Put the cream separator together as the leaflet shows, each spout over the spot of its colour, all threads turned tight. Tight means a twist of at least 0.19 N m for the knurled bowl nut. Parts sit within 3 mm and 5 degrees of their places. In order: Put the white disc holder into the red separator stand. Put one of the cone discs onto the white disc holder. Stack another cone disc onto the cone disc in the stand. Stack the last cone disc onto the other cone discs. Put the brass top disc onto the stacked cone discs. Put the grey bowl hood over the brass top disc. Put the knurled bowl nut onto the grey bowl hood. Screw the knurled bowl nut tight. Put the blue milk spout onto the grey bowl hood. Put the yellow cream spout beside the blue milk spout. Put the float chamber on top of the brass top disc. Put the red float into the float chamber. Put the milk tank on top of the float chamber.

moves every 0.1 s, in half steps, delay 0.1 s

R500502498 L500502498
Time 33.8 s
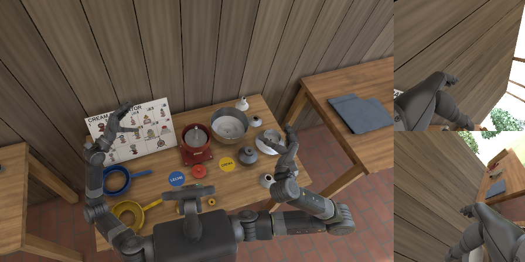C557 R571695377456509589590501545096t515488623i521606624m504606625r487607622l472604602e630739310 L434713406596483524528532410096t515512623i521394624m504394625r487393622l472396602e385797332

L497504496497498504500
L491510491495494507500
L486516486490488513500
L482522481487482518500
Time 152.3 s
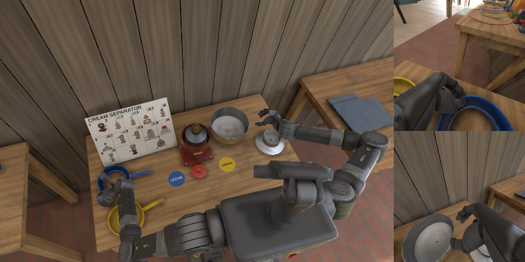C557 R579761439442576529545500589044t515517624i524576625m506576625r490541566l479539559e665708370 L382815360461576552559478578000t515460624i524448625m506447625r490460564l478461558e444754285

Li495515493m500515492r500500497l501499498
Ll501499498
L500490500m500516491r500500497l500500498
L502470500502502498500r500500497l500500498e485488487
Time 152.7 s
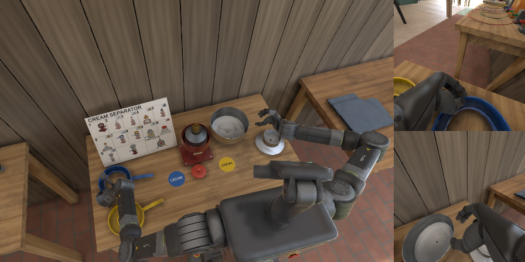C557 R579761439442576529545500589044t515517624i524576625m506576625r490541566l479539559e665708370 L382815360461576552559478578000t514460623i527451624m505447625r490460561l479460555e444754285

L508446506502508498500e477478477
L519428513500518500500m497516491r500499497l500499498e473472469
L533418525500526500500e473468469
L546416534500532500500t507468483m496517490e473466473
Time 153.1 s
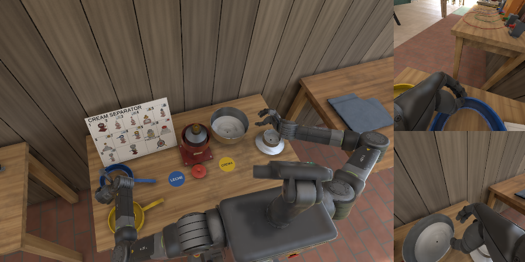C557 R579761439442576529545500589044t515517624i524576625m506576625r490541566l479539559e665709370 L385803362465576555565478572000t514460623i527452624m508446625r491459558l479459552e440750281

L554420540502536500500r499499499l500499499
L554430540500538498500
L554436542500540498500
L554440542500540500500t508468483m496518489r500498499
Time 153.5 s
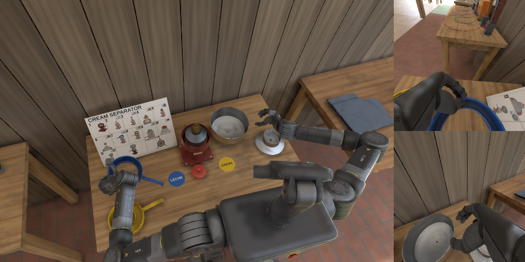C557 R579761439442576529545500589044t515517624i524576625m506576625r490541566l479539559e665708370 L398785372483576562584478550000t514460623i527452624m508446625r490458556l478458551e434742277

L554444540502538500500e478468497
L550446538502538498500
L548448538500538498500
L546450538500538498500t509467483
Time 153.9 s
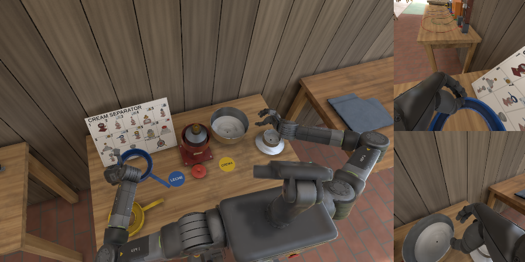C557 R579761439442576529545500589044t515517624i524576625m506576625r490541566l479539559e665708370 L408775379499576565593477529000t514460624i527452624m508446625r490457556l478458551e431738276

L546450536500540500500
L546450536502540500500
L546452534500538498500
L544450536500538498500t510467482i493512493m497519489e483472519
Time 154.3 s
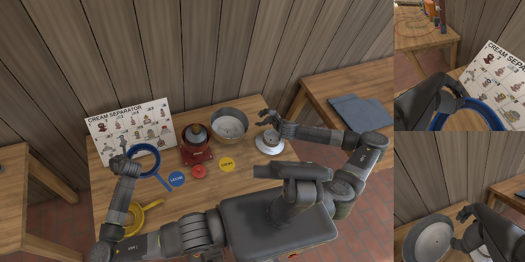C557 R579761439442576529545500589044t515517624i524576625m506576625r490541566l479539559e665708370 L420763387519576562597477498000t514460624i527452624m508446625r490457556l478458551e427731279

L544454536500538500500e485476523
L546456538502538500500e489482526
L548460538500538498500
L548462540500538498500i499515493m499516490
